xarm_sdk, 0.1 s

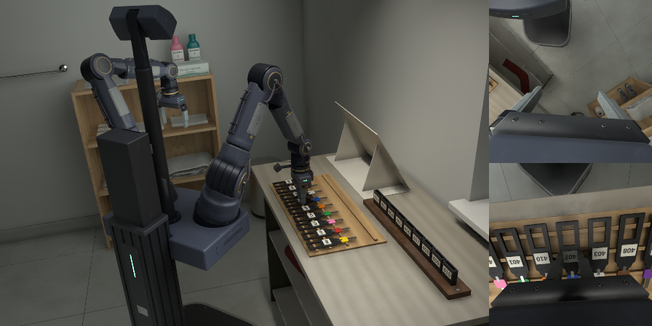R 377 -308 32, 0 0 -100, 72 70 0, 27. L 356 267 272, 0 0 -100, 0 100 0, 110. Base. Camera -1050 -1055 955, 74 52 -43, 54 -84 -8
right.set_servo_cartesian([376.7, -307.9, 32.3, 180.0, 0.1, 134.2])
right.set_gripper_position(205)
left.set_servo_cartesian([356.4, 266.9, 272.0, -179.9, -0.1, -180.0])
left.set_gripper_position(850)
base.move(0.0, 0.0, 0.0)

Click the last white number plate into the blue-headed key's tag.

right.set_servo_cartesian([375.7, -307.4, 18.0, 180.1, 0.0, 134.2])
right.set_gripper_position(0)
left.set_servo_cartesian([356.0, 267.3, 271.7, -180.0, -0.1, -180.0])
base.move(-0.1, -0.1, 0.0)
